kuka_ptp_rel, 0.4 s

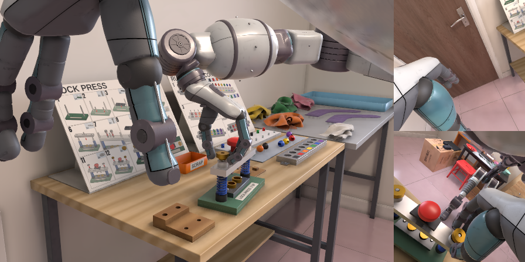R joints 138 28 -100 83 129 -111 -128, 713 -103 137, 1 1 -100, -99 -11 -1, 31, tips 21 32 153, 33 84 155, 9 84 155. L joints 132 85 -63 123 86 -88 37, 599 428 306, 0 0 -100, -100 0 0, 119, tips 22 14 152, 30 -130 154, 6 -130 154. Torso joints 268. Base. Camera 396 625 387, 45 -86 -24, -88 -47 2

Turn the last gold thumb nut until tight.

R: PTP_REL {A1 5.28, A2 -3.36, A3 -6.99, A4 3.63, A5 -7.01, A6 -2.51, A7 -24.24}
R: GRIP(7.0)
R: SET_thumb({thumb_x 0.2, thumb_y 1.7, thumb_z -0.9})
R: SET_index({index_x 0.1, index_y -2.5, index_z -0.8})
R: SET_middle({middle_x 0.0, middle_y -8.4, middle_z 0.0})
L: PTP_REL {A1 0.08, A2 -0.27, A3 -0.08, A4 -0.11, A5 -0.10, A6 -0.14, A7 0.09}
